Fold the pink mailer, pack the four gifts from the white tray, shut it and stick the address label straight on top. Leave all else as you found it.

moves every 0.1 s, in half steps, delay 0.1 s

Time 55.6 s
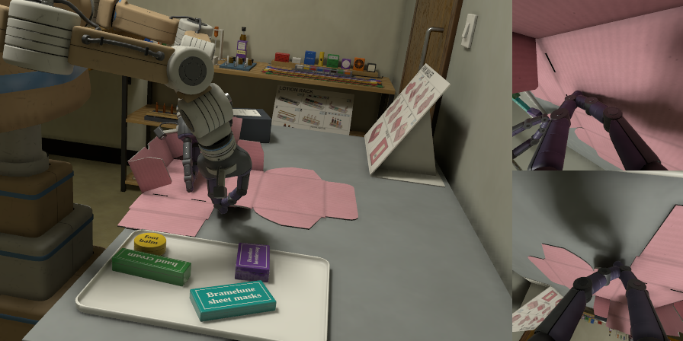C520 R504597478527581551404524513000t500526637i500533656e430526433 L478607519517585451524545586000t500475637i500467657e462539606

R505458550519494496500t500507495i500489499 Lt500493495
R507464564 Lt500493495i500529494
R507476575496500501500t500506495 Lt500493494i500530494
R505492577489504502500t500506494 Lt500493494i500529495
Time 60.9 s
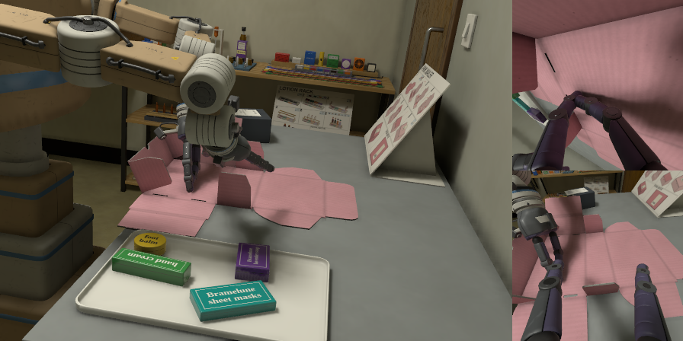C520 R500584498516550585597507477126t500429649i500575648e440532457 L478607519517585451523545586000t500474637i500467656e462539606

R494498500i500500499
R494510500t500504500i500494500
R494528503t500506500e494526481 Lt500494495i500529495
R496544504 Li500530494
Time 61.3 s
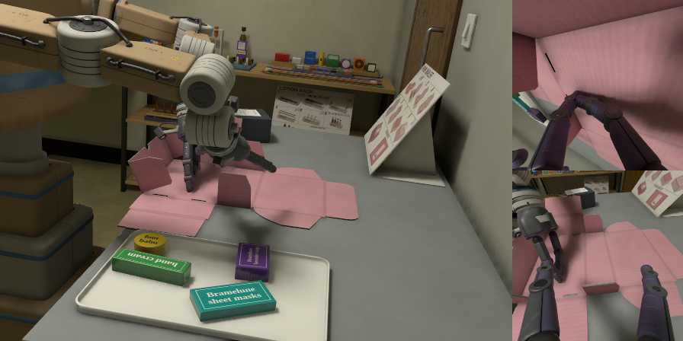C520 R500586498516550585597507477126t500426647i500573647e439534456 L478607519517585451523545586000t500475637i500467657e462539606

R496548504500498500500t500502499i500498499 Li500529495
R494550503t500503500i500497500
R494548503t500503501i500494502 Lt500494496i500529494
R487540504t500516503i500476504e492528494
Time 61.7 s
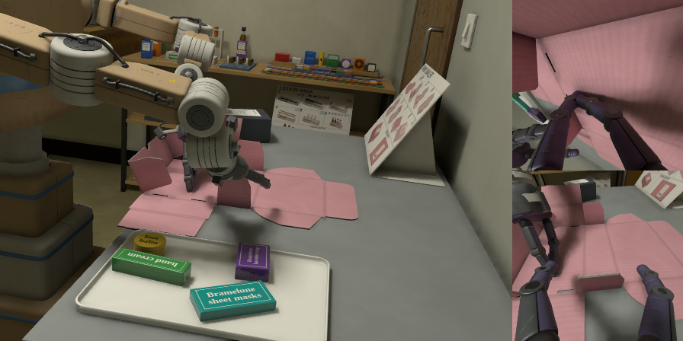C520 R499596498515550585597508478121t500431646i500569647e437541453 L478607519517585451524545586000t500475637i500467656e462539606

R471520510500500500500t500505501i500492502e483532472 Li500529495
R462498506503500500500t500496499i500505498e473536457 Lt500495495
R469482499508500503500t500492498e480522467 Lt500495495
R476472500512500508500t500496498i500508497
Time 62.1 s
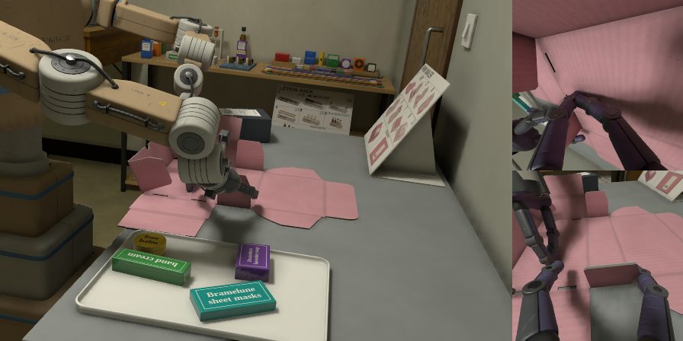C520 R495600499515549586597508478114t500434647i500565648e433547446 L478607519517585451524545586000t500474637i500467656e462539606

R480466505518502513500e498496491 Lt500495495i500529496
R477462508522502515500e491506484
R471464507526504511500i500497501e474530466
R466464507528506507500i500495502e456552456 Lt500494495i500531495
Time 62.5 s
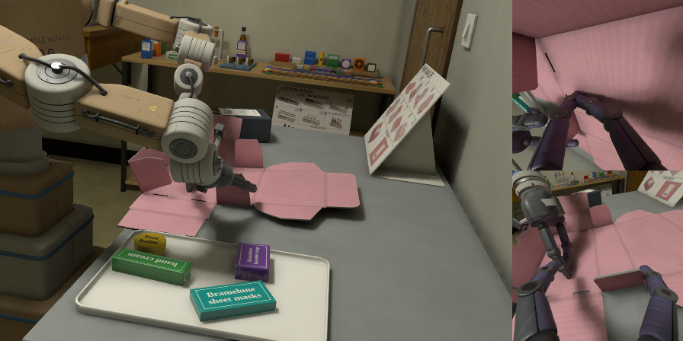C520 R491594500512539591596520479124t500433646i500574644e430549441 L478607519517585451524545586000t500475637i500467657e462539606

R459468505530506503500i500491503e441564457 Li500529495
R454472507530506500500i500488503e435568462 Li500529495
R453482508530506497500i500486504e436566472 Lt500492493i500530494
R452490509524506497500i500484505e436562480 Lt500490492i500529495
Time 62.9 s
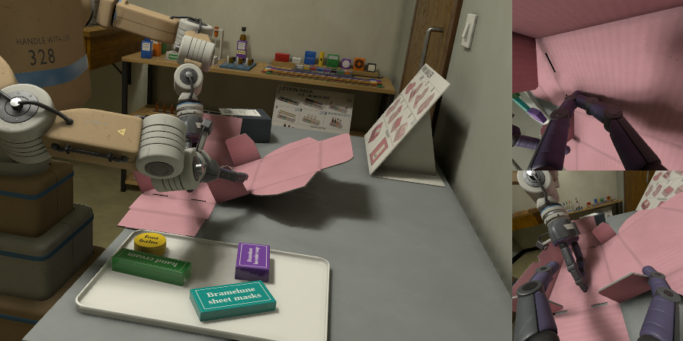C520 R485587501516520597595524479126t500433646i500576643e418562433 L478607519517585451524545586000t500475637i500467657e462539606

R450498508516504499500i500484505 Lt500493494
R452504507507502502500i500483505 Lt500493495i500529495
R456510508503500503500i500485504 Lt500491492i500531494
R459514508501500504500i500488503 Lt500493495i500530494
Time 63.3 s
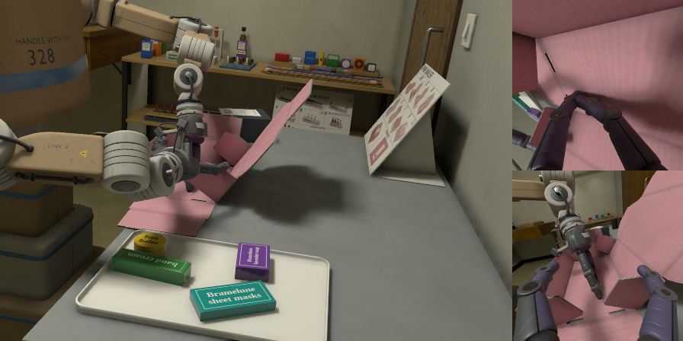C520 R477585502519511597595521479116t500433646i500565647e408570430 L478607519517585451523545586000t500474637i500467656e462539606

R459520508501500504500 Lt500493494i500529495
R463520507i500497501 Lt500494494
R477516505i500501500
Ri500505500
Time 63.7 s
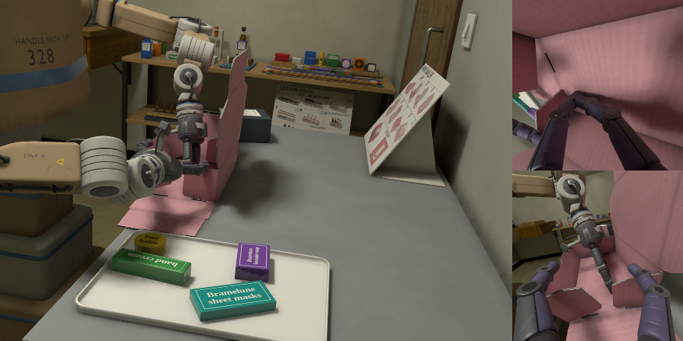C520 R469587504520511597595521478107t500433646i500556649e401574429 L478607519517585451523545586000t500474637i500467656e462539606

Ri500506499 Li500529496
Ri500508499
R497508503i500509498 L497506508
Ri500510497 L492478518507498499500
Ri500511497 L485444528506498500500i500530495
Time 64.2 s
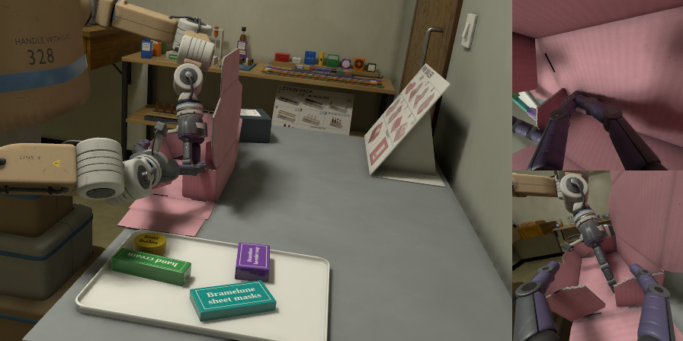C520 R469587504519510598596520479110t500433646i500559649e401575430 L478607519517586452523544587000t500475637i500467657e462538607

R497508503500500506500i500513496 L478412529503498506500i500517498
Ri500514496 L465402527500498511500i500510499e506438519
Ri500515495 L447406525499500514500t500489490i500509500
Ri500515495 L428426523498500515500t500492492e501450516
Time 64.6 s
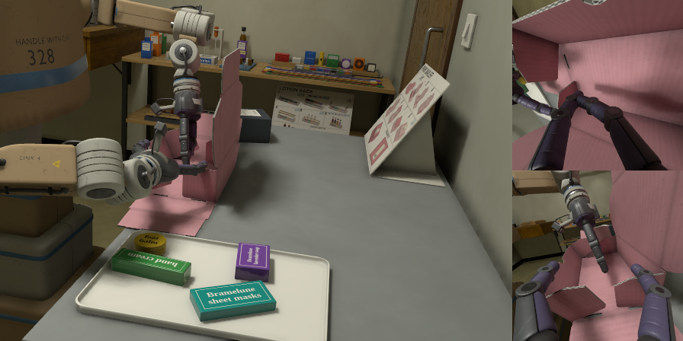C520 R469587504519510598596520479112t500433646i500562648e401575429 L473591525514587452520545587000t500475637i500468657e464527611

Ri500515495 L406454522499500514500t500492493i500510500e499456514
Ri500515494 L393484520501500513500t500495495e500472506
L390508520501502510500t500493493i500512499e499488490
Ri500514494 L406526516502502509500t500493494e501496486
